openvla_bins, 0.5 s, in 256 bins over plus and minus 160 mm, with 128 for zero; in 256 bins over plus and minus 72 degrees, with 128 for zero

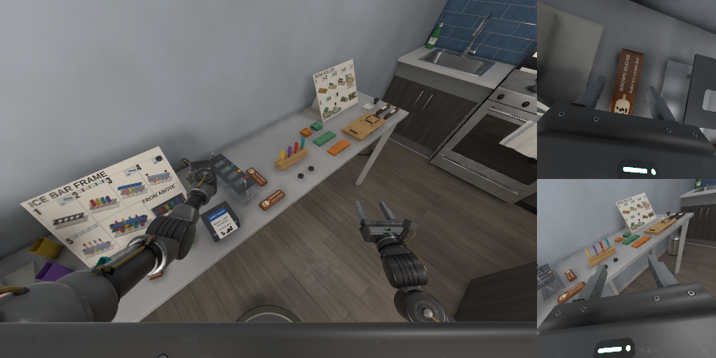R 334 88 626, 0 -66 75, 100 1 0, 72. L -336 17 920, -36 26 89, 72 -53 45, 72. Base. Head 0 50. Camera 1619, 0 -64 -77

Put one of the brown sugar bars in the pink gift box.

128 128 128 128 128 128 167 128 134 136 128 128 128 97 128 128 128 128 128
